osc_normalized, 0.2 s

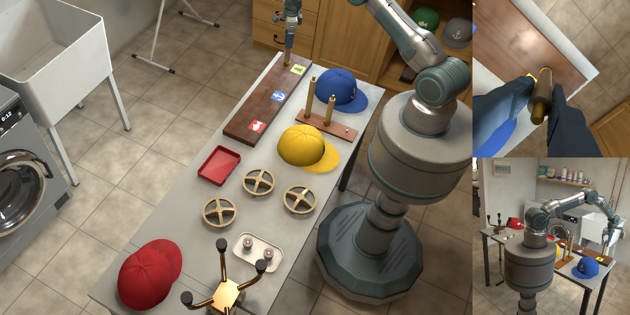R 730 -138 157, -1 0 -100, 64 -76 -1, 24. Base. Camera -197 1198 1422, 41 -44 -80, -73 -68 0

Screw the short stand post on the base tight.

[-0.030, -0.012, 0.000, -0.005, 0.002, -0.687, 1.00, 0.000, 0.000, 0.000]
